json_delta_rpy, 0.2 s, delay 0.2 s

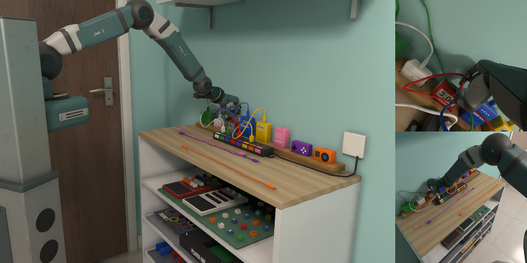R 702 -378 81, 30 -18 -94, 80 -49 35, 2, tips 16 34 107, 18 57 109, 7 45 62. Base. Camera -671 -816 376, 89 39 -24, 41 -91 1

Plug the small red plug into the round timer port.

{"arm": {"position": {"x": 2.6, "y": 3.1, "z": 2.0}, "rotation": {"roll": 0.3, "pitch": -0.3, "yaw": 0.0}, "grip": 0.00}}
